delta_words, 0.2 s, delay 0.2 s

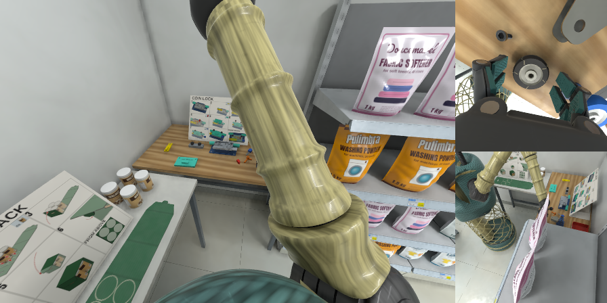R 228 558 583, 0 100 0, 98 0 22, 90. Base. Head -30 38. Camera 601, 0 62 79, 100 0 0

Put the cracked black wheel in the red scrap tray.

R down 26 near 1
